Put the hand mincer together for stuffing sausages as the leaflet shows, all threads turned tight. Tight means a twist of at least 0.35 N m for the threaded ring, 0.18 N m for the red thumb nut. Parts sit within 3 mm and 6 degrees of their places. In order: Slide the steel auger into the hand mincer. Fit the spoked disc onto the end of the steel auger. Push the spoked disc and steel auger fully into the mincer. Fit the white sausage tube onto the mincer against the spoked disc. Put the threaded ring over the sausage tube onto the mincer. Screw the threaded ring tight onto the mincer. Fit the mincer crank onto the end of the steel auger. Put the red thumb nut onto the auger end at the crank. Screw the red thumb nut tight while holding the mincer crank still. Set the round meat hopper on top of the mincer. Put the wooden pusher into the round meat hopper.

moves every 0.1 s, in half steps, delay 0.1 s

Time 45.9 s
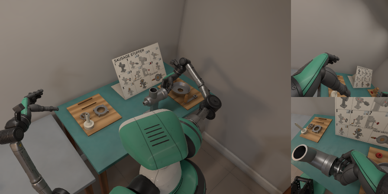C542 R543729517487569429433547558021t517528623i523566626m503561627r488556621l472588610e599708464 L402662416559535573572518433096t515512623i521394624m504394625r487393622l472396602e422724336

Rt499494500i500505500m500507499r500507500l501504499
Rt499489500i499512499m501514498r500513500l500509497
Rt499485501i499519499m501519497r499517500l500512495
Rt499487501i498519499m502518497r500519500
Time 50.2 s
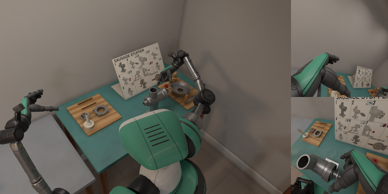C542 R538719524486569429430544557061t515495624i515597626m506543575r490540566l478539560e590703471 L402661416559535573572518433096t515512623i521394624m504394625r487393622l472396602e422724336

R458466493509486530500t500504500i500502499
R452466491511484532500i500501499
R446466490513482532500t500511501i500490501m500500498r500500498l501501499
R442468488513484532500t500501500i500497500m500500499r500501500l501500500
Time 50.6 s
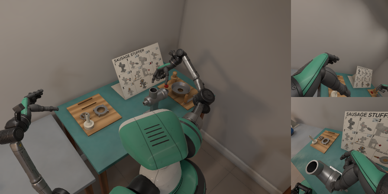C542 R528712522479570432417524550054t515500624i515595626m506543575r490540566l478539559e589702471 L402661416559535573572518433096t515512623i521394624m504394625r487393622l472396602e422724336

R438468488513484530500t500498500
R431470484515484528500m500500501r500500501l500500501
R423474482519484527500
R415476479521484527500
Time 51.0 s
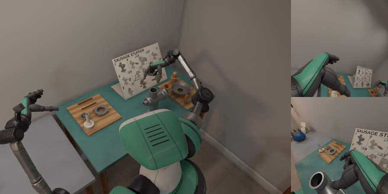C542 R513705519472572437408500539053t515501625i515593626m506543574r490540566l479539560e587701473 L402661416559535573572518433096t515512623i521394624m504394625r487393622l472396602e422724336

R407478477523484525500
R403482473525486521500
R399486471525488519500
R397490469527488517500
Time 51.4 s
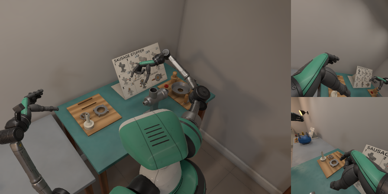C542 R493701513466577446406477526054t515500624i515593626m506543574r490540566l479539560e582699475 L402662416559535573572518433096t515512623i521394624m504394625r487393622l472396602e422724336

R397494469526490513500e466484515
R397498469528492511500e464482513
R399502467528492509500e460482513
R399510467528492507500e454486513
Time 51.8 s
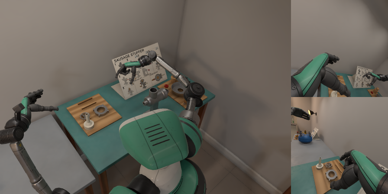C542 R470701507462583459407464512054t515500624i515594626m506543574r490540566l479539560e573696478 L402661416559535573572518433096t515512623i521394624m504394625r487393622l472396602e422723335

R397516467530492505500e448484514
R399528467532492503500e444486510
R405536467532492501500e442488508
R411546467532490497500e436488506
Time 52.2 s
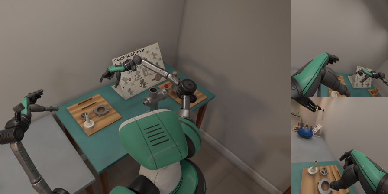C542 R448706500462589476408460497054t515500624i515594626m506543574r490540566l479539560e560692480 L402662416559535573572518433096t515512623i521394624m504394625r487393622l472396602e422724336

R417556469534490493500
R423570470534492489500
R431580472532492485500
R439586474531492481500
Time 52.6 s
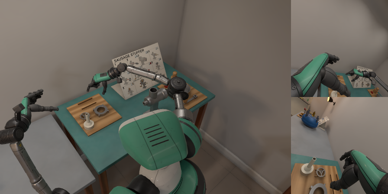C542 R430719494469595496407469481054t515500624i515594626m506543574r490540566l479539560e546691480 L402662416559535573572518433096t515512623i521394624m504394625r487393622l472396602e422724336

R447590476531494481500e434492490
R449592476531494481500e431490484
R451592475531494479500e425498480
R457578477525494483500e431500478
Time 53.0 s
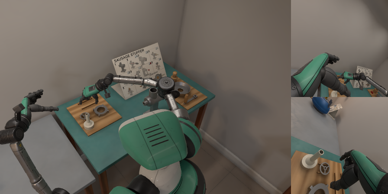C542 R418739489483597517405488471054t515500624i515593626m506543574r490540566l479539560e530690477 L402661416559535573572518433096t515512623i521394624m504394625r487393622l472396602e422723336

R467568483520496485500
R480534491514498494500
R496516496
hold
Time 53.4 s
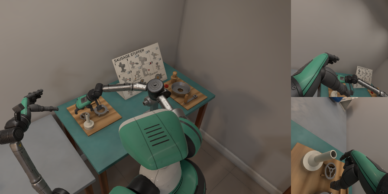C542 R413751486490595529405500467054t515500624i515593626m506543574r490540566l479539560e522691474 L402662416559535573572518433096t515512623i521394624m504394625r487393622l472396602e422724335

R502498500500500500500
hold
hold
hold
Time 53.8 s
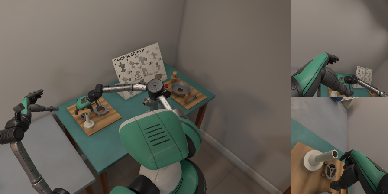C542 R413751486490595529405500467054t515500624i515593626m506543574r490540566l479539560e522691474 L402662416559535573572518433096t515512623i521394624m504394625r487393622l472396602e422724335

hold
R502518496
R502536494498500502500
R500544500
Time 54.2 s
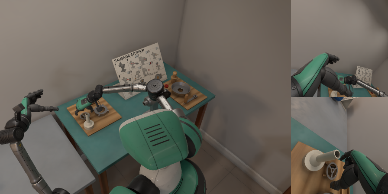C542 R413755485490595528405500467054t515500624i515594626m506543574r490540566l479539560e522692474 L402661416559535573572518433096t515512623i521394624m504394625r487393622l472396602e422724335

R498542506
R498526506500500500500
hold
hold
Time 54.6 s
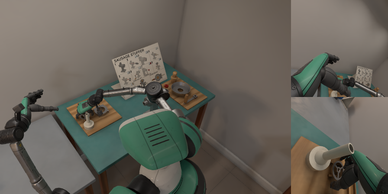C542 R412761487490595528405499468054t515500624i515593626m506543574r490540566l479539560e521696474 L402662416559535573572518433096t515512623i521394624m504394625r487393622l472396602e422724335

hold
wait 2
Rt500505500i500496500
hold
Ri500496500
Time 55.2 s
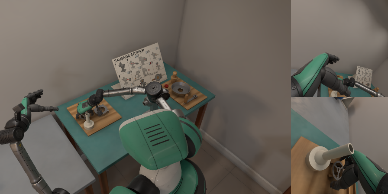C542 R413761486490595528405499468049t515504625i515590626m506543574r490540566l479539560e521696474 L402662416559535573572518433096t515512623i521394624m504394625r487393622l472396602e422724335

Rt500504500i500496500
Rt500504500i500496500
Rt500504500i500496500
Rt500504500i500496500
Rt500504500i500496500
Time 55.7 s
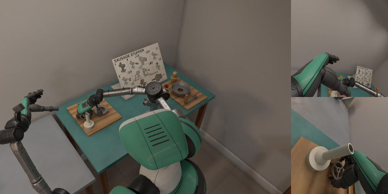C542 R413761486490595528405499468040t515509624i515584626m506543574r490540566l479539560e521696474 L402662416559535573572518433096t515512623i521394624m504394625r487393622l472396602e422724335

Ri500495500
Rt500502500i500497500
Rt500507500i500492500m500500498r500500498l500500498
Rt500513499i501487499m500500497r500500497l501500497
Rt501514499i501486499r500500497
Rt501516498i501485498m500500497r500500497l501501497
Rm501500497r500500497
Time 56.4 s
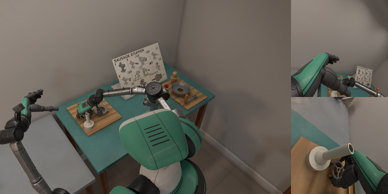C542 R413761486490595528405499468038t515511624i515582626m506544571r490540563l479539556e521696474 L402662416559535573572518433096t515512623i521394624m504394625r487393622l472396602e422724335

Rm501500497r500500497l500500498
Rm500500497r500500497l500500498
R500486500
R502464500m500500497r500501497l500501498
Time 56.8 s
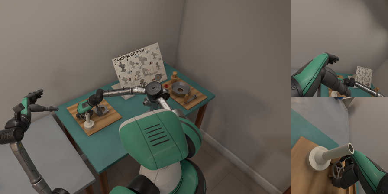C542 R413760487490595528405499468037t515511624i515582625m506544567r490540560l479540554e521695474 L402662416559535573572518433096t515512623i521394624m504394625r487393622l472396602e422724335

R514444506496504500500e520470503
R534430513490512502500t500515499m500500497l500501498
R559428522484518502500m500501498r500501498
R577436530478524503500
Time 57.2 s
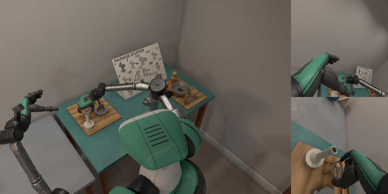C542 R420747489490597523403496475038t515510624i515582625m506544564r490541557l478541552e530689477 L402662416559535573572518433096t515512623i521394624m504394625r487393622l472396602e422724336

R587442535474526503500
R591444535474528503500m500501499r499502499l500501499e592490513
R591444535474528503500e590494507
R589442535474528505500e584502501
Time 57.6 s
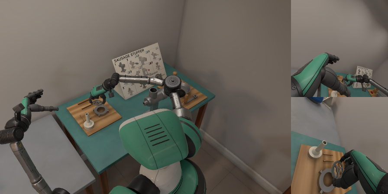C542 R439734496491599506400491496039t515510624i515582625m506545563r490543556l478542551e550687480 L402661416559535573572518433096t515512623i521394624m504394625r487393622l472396602e422723335

R591446535472528503500e582510497
R591450537472528503500e578514494
R593450537474526503500e574520492
R597450537474526503500e572524488
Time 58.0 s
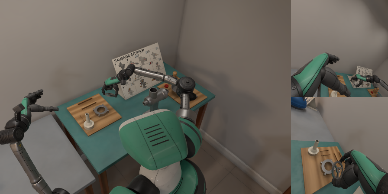C542 R458723504487599489402489519039t515510624i515582625m506545563r490543556l478542550e567691479 L402662416559535573572518433096t515512623i521394624m504394625r487393622l472396602e422724336

R599454535472526505500e568524484
R601462535472526505500
R601468535472526503500
R603472537470524505500
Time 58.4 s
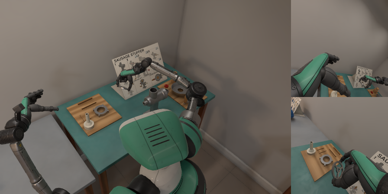C542 R479714511479594473409492540039t515510624i515582625m506545563r490543556l478542550e582697475 L402661416559535573572518433096t515512623i521394624m504394625r487393622l472396602e422724335

R605476537470524505500
R609482535470524505500
R609486533470522507500
R609492533470522507500
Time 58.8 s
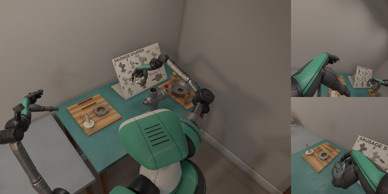C542 R502710518469585457417498556039t515510624i515582625m506545563r490543556l478542550e591705470 L402661416559535573572518433096t515512623i521394624m504394625r487393622l472396602e422724336

R611496533470522507500
R611498531470522507500
R611502531470522507500
R609504531470520507500
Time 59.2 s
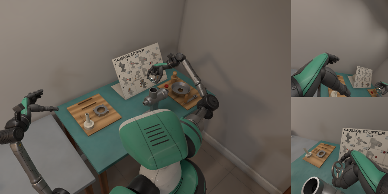C542 R525709524456572446428507569039t515510624i515582625m506545563r490543556l478542550e597710466 L402661416559535573572518433096t515512623i521394624m504394625r487393622l472396602e422724336

R607506529470520507500e506514494
R603508527470520507500
R597514523468518507500
R589520517466518505500
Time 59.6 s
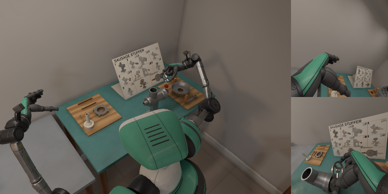C542 R547710530443555439438520576039t514510624i515582625m506545563r490543556l478542550e599712464 L402662416559535573572518433096t515512623i521394624m504394625r487393622l472396602e422724336

R572528512466516505500
R554538504466512505500
R526552493464508505500
R495566482464504505500
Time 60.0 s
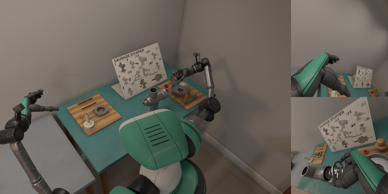C542 R558718531435536433444538574039t514510624i515582625m506545563r490543556l478542550e599712464 L402661416559535573572518433096t515512623i521394624m504394625r487393622l472396602e422724336

R479568477468500503500
R477558477474500503500
R482536485482500503500
R492516494
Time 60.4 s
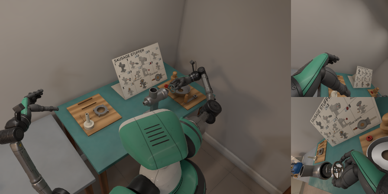C542 R554730526435520427443550565039t514510624i514582625m506545563r490543556l478542550e601716462 L402662416559535573572518433096t515512623i521394624m504394625r487393622l472396602e422724336

hold
hold
hold
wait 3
R490500492
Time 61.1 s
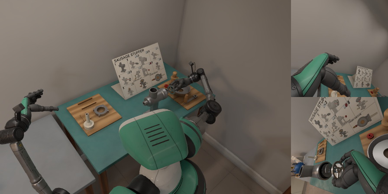C542 R553730527435519427443551565039t514510624i514582625m506545563r490543556l478542550e601716462 L402661416559535573572518433096t515512623i521394624m504394625r487393622l472396602e422724336

R480500487500498498500
R478498485e506514494
R482498487
R484498489
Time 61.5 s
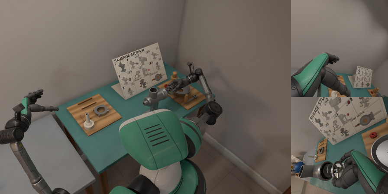C542 R549730524436520426443551564039t514510624i514582625m506545563r490543556l478542550e602718460 L402662416559535573572518433096t515512623i521394624m504394625r487393622l472396602e422724336

R488498488
R492498492
hold
hold
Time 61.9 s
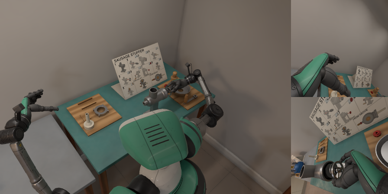C542 R547730522435520426443551564039t514510624i514582625m506545563r490543556l478542550e603719458 L402661416559535573572518433096t515512623i521394624m504394625r487393622l472396602e422724336

hold
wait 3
R502490500502500498500
R502484498506500494500
R498484496506500492500
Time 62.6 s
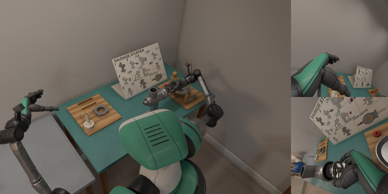C542 R547729522436522427443551565039t514510624i514582625m506545563r490543556l478542550e604719458 L402662416559535573572518433096t515512623i521394624m504394625r487393622l472396602e422724336

R494490494504500494500t503516499
R494498494
R494506494
hold
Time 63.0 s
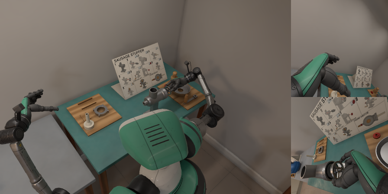C542 R546728521437526427445551566038t515511624i514582625m506545563r490543556l478542550e604719457 L402661416559535573572518433096t515512623i521394624m504394625r487393622l472396602e422724336

hold
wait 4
Rt501515499i502485499
hold
hold
